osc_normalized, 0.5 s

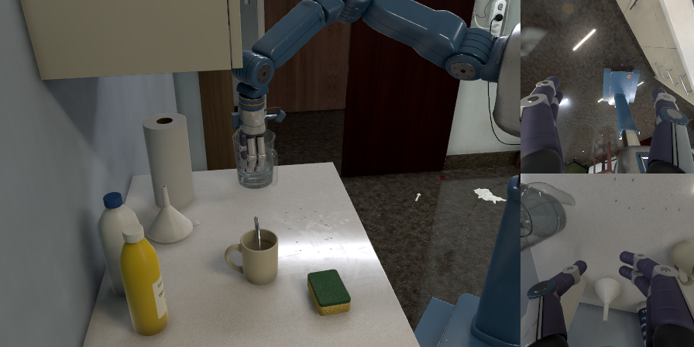R 501 -601 166, -1 -9 -100, 58 81 -8, 47, tips 0 -39 146, 12 26 147, -12 25 147. L 547 225 384, 0 0 -100, 0 -100 0, 126, tips 0 75 145, 12 -74 147, -12 -74 147. Camera 1310 17 707, -70 -51 -49, -57 82 -3

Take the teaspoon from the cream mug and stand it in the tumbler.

[0.327, 0.269, -0.059, 0.140, -0.303, -0.435, 0.70, 0.000, 0.097, -0.018, 0.000, -0.054, -0.019, 0.000, -0.049, -0.019, 0.000, 0.000, 0.000, 0.000, 0.000, 0.000, -1.00, 0.000, 0.000, 0.000, 0.000, 0.000, 0.000, 0.000, 0.000, 0.000]
